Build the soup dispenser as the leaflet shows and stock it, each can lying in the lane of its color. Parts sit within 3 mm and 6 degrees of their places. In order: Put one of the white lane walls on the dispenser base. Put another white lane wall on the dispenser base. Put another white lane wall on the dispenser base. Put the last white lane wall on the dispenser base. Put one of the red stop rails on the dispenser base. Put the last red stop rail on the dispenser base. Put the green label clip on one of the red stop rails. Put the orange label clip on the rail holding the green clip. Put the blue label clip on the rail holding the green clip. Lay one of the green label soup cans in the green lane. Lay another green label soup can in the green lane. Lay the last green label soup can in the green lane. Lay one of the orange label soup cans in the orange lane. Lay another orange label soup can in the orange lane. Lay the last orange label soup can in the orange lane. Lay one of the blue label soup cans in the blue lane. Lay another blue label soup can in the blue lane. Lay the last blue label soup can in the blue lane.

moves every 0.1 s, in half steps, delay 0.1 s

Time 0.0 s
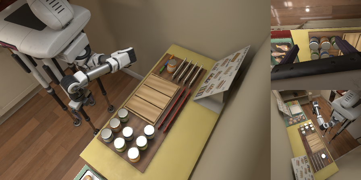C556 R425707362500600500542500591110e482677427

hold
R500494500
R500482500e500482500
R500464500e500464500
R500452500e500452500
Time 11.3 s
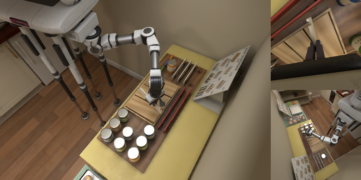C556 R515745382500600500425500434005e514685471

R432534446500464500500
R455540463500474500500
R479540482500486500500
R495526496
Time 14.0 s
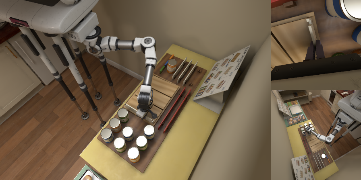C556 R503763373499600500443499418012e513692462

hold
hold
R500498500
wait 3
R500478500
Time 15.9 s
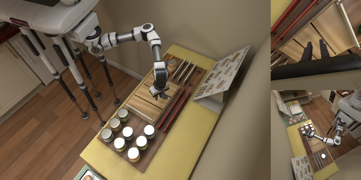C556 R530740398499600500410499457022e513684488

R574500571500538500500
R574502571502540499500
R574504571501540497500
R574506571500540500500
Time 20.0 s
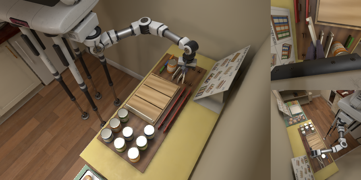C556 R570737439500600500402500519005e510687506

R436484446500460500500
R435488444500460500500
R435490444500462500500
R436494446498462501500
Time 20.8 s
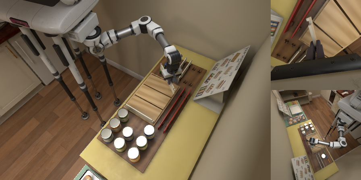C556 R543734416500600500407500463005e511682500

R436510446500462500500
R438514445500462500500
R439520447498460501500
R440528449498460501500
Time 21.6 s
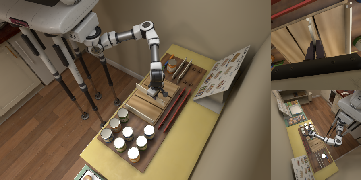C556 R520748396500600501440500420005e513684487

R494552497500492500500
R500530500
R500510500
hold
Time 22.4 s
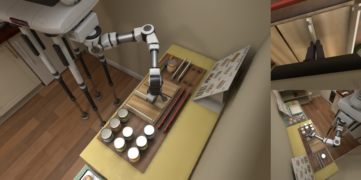C556 R520755396500600500442500418005e514687486

R502504499
R500510500
R500514500
R500520500
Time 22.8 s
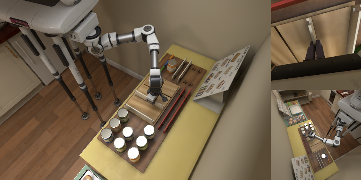C556 R520757396500600500442500418005e514688486

R500522500
R500522500
R500516500
R500512500
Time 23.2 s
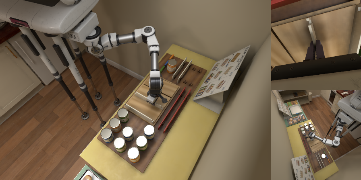C556 R520761396500600500442500418005e514690486

R500508500
R500506500
hold
hold
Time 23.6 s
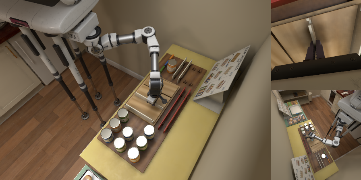C556 R520762396499600500443500418005e514691486

hold
R500502500499500498513
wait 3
R500500500
hold
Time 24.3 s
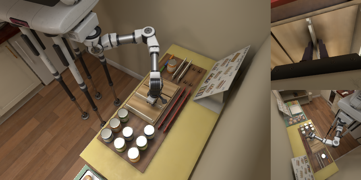C556 R520763396500600500442500418018e514691486

hold
hold
R500478500
R500454500
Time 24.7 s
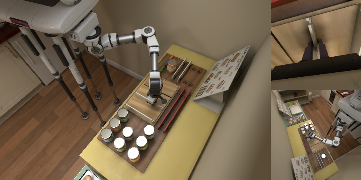C556 R520761396500600500442500418018e514690486

R500430500
R504422503500502500504
R516432516501514502500e494476519
R529454532501528502500
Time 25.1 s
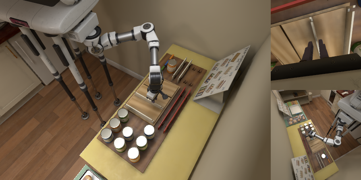C556 R521746397500600500439500421018e513683488

R541474546500536500500
R548484554500538500500
R551490556500538500500
R551494554500538500500
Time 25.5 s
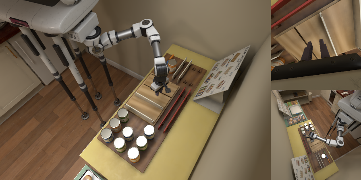C556 R530742408499600500420499440022e512683497

R551498554502538499500
R550500557502538499500
R551502556500538500500
R551502556500540500500
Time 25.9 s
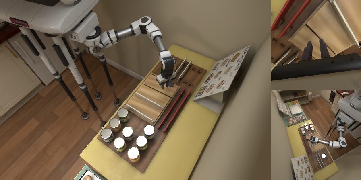C556 R541742419500600500407499464022e510685505

R551504556500540500500
R550504557502538499500
R550504557502538499500
R551506556500540500500
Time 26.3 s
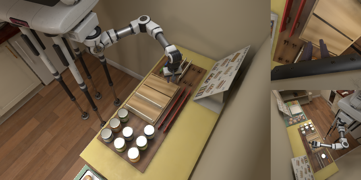C556 R552742431500600500400500491022e508686511

R551508556500540500500
R551510556500538500500
R549512555499538498500
R549512555499538498500
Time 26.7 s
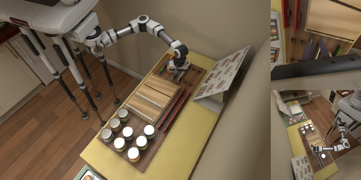C556 R562745443499600500402500519022e507689515

R551514554502538499500
R551518554502538499500
R547524552502538499500
R542528548500536500500
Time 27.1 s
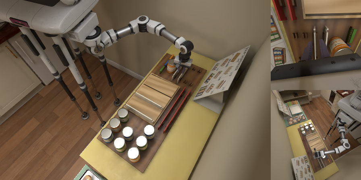C556 R572748454500600500411500546022e506692516

R529534532500528500500
R513536516500516500500
R505524504
R501508502501502497500
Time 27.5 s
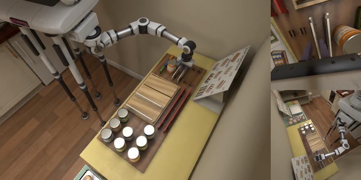C556 R576755459499600500418500557022e506695516

hold
R500500500500500500500
hold
hold
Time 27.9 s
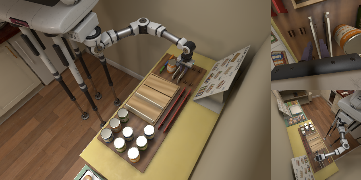C556 R577755459500600500418500558022e506695516

R499508498
R499516498
R499528498
R500534500
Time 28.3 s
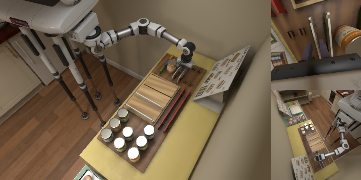C556 R576758458500600500418500557022e506697516

R500534500
R500528500500500500478
R500518500
R500510500
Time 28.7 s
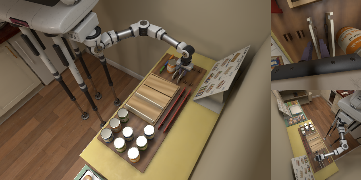C556 R577764458500600500418500557017e506699516

hold
hold
hold
R500480500
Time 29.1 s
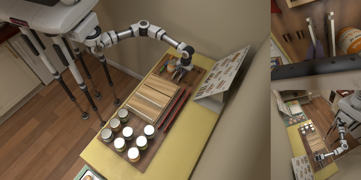C556 R577764458500600500418500557005e507700516

R500456500
R500428500e500470500
R500414500e501466497
R500410500500498500500
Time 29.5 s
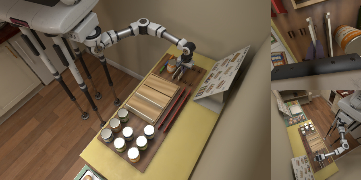C556 R576751458500600500418500557005e506694516

R499414498500494500500
R490430490500480500500
R479450479500468500500
R470468471500462500500
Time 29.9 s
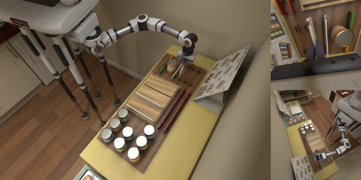C556 R574736456500600500411500546005e506686516

R465478465500460500500
R461486462500460500500
R460492460500462500500
R459498459500462500500
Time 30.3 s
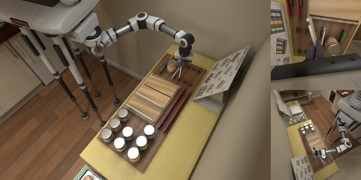C556 R566733449500600500402500519005e505684515

R459500459500460500500
R460502460500460500500
R460504460498460501500
R460506460498462501500
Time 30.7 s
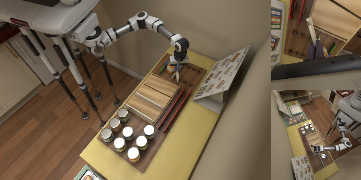C556 R558733440500600500400500491005e506682514

R460508460500462500500
R460510460500460500500
R460512460500460500500
R461514462498462501500
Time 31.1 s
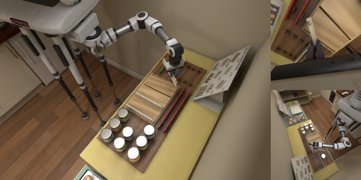C556 R550736432500600500407500463005e506681512

R461516462498462501500
R462520464500460500500
R463524466500460500500
R466528466500462500500
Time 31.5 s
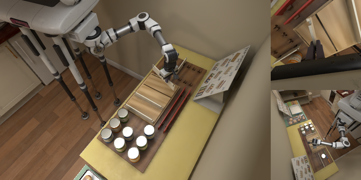C556 R542740424500600500421500438005e508681509

R468532467500462500500
R475540475500464500500
R482546485498468501500
R492550493498480501500
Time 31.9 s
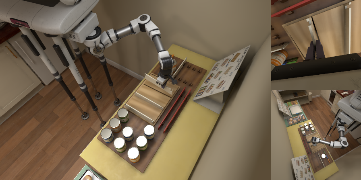C556 R536748419500600500440500420005e509683506

R497548499
R500530500
R500510500
hold
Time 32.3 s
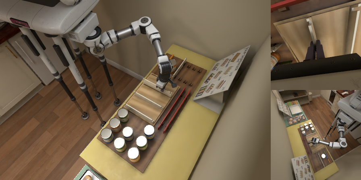C556 R536755419500600500443500418005e510686505

hold
R501504502501500502500
R503508501
R500512500
R500514500
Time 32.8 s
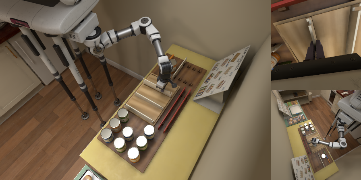C556 R536756419499600500443500418005e510687505

R500518500
R500520500
R500520500
R500518500
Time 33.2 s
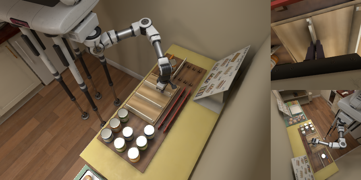C556 R536760419500600500443500418005e510689505

R500514500
R500510500
hold
hold
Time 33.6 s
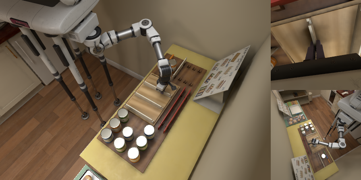C556 R536762419500600500443500418005e510690505

R500502500500500500512
hold
hold
hold
hold
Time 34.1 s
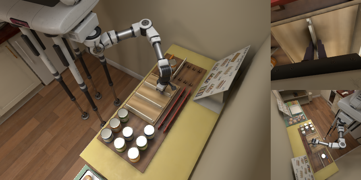C556 R536762419500600500443500418017e510690505

hold
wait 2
R500480500
R500458500502502499500e498484501
R501440502502504499500
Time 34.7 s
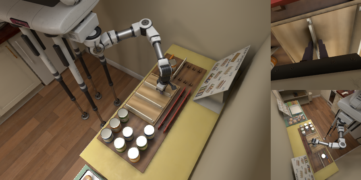C556 R536758419500600501442500418017e510688505

R502440504500508500500
R510454515500518500500
R519472526500530500500
R524486535501536502500
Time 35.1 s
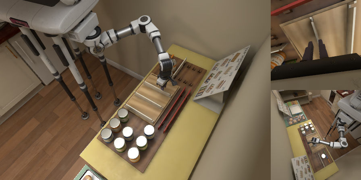C556 R538748422500600501432501426017e509684507

R525492537500538500500
R526496538500538500500
R526496538500538500500
R526498538500538500500
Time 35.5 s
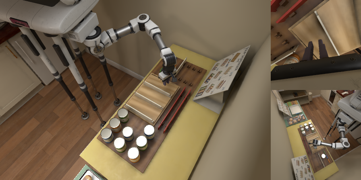C556 R544747430500600500415500448017e507685513

R523498538500538500500
R526500538500536500500
R526500538500536500500
R526500538500538500500
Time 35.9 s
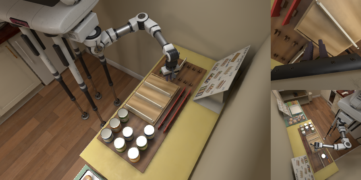C556 R549747438500600500404500473017e505686517

R525500537500538500500
R525502537500538500500
R526502538500538500500
R526504538500538500500
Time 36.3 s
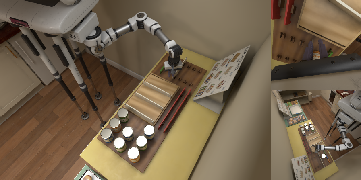C556 R554747445500600500400500500017e503687521

R526504538500538500500
R525506537502538499500
R525506537502536499500
R525508537500536500500
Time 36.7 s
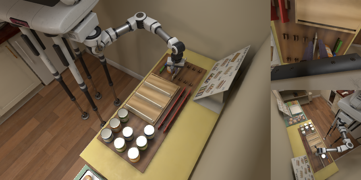C556 R559748453500600500404500527017e502689524

R526508538500538500500
R525512537500538500500
R520518532500534500500
R513526520500526500500
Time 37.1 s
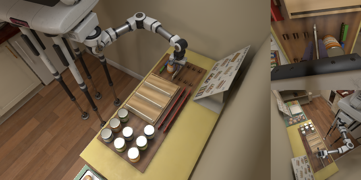C556 R564751461500600500414500552017e501691526

R506528511500516500500
R502520504
hold
hold
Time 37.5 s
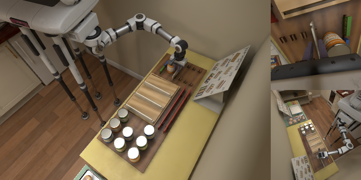C556 R565755462500600500418500558017e501693526

hold
R501506497
R502514499502500499500
R500526500
R500534500
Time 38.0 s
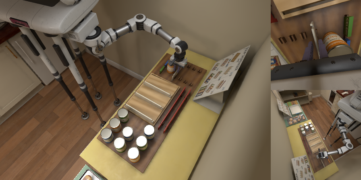C556 R565758462500600500418500557017e501694526

R500534500
R500528500
R500518500
R500510500
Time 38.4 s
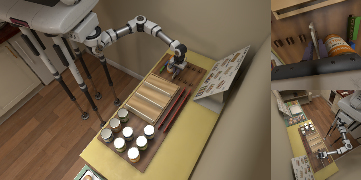C556 R565764462500600500418500557017e501697526

R500504500
hold
R500500500500500500483
hold
hold
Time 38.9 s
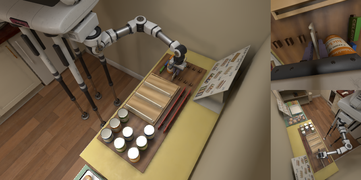C556 R565764462500600500418500557016e501697526

hold
hold
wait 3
R500478500
R500454500
